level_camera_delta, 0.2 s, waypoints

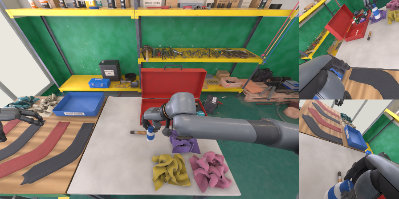R 8 440 292, 0 100 0, -82 0 57, 19, tips 17 29 123, 25 66 124, 6 63 124, -14 43 56. L -530 407 260, -1 100 0, -72 -1 -69, 96, tips 17 13 122, 29 -106 123, 6 -107 125, -18 -107 121. Base. Head 0 42. Camera 1462, 0 67 74, 100 0 0

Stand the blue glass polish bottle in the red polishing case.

R536496531500510500486t502516495i499491498m500494498r500500500 L500500500500500500500t500500500m500500500r500500500 B500500500 E499500
